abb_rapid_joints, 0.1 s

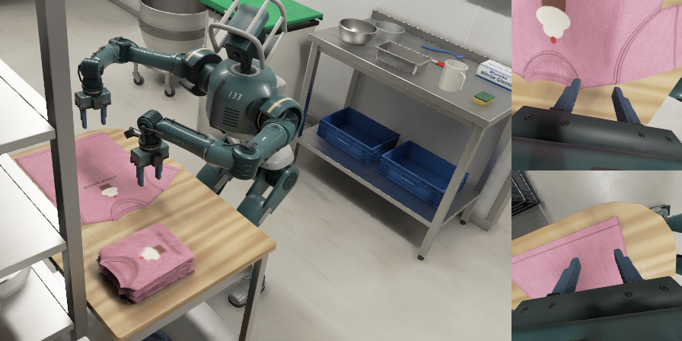R joints 93 56 -81 101 94 -100 -38, 461 -278 882, 1 0 -100, -99 11 -1, 58. L joints 96 26 -87 93 96 -95 -22, 468 80 869, -1 0 -100, -100 -2 1, 55. Torso joints 244. Base. Camera 1223 1178 1892, -61 -54 -58, -73 67 14
T_ROB_R: MoveAbsJ [92.8,56.1,-80.9,101.1,93.6,-100.4,-38.4], vmax, fine, tool0;
T_ROB_R: g_MoveTo 57.9;
T_ROB_L: MoveAbsJ [95.8,26.2,-87.3,92.9,96.1,-95.0,-21.9], vmax, fine, tool0;
T_ROB_L: g_MoveTo 54.9;
Set_torso [244.2];
Set_base [0.0,0.0,0.0];

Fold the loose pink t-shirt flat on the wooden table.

T_ROB_R: MoveAbsJ [90.9,57.4,-81.4,99.1,91.3,-98.3,-47.0], vmax, fine, tool0;
T_ROB_R: g_MoveTo 54.9;
T_ROB_L: MoveAbsJ [94.5,26.1,-87.9,93.0,94.9,-93.9,-21.9], vmax, fine, tool0;
Set_base [-0.1,0.0,0.0];
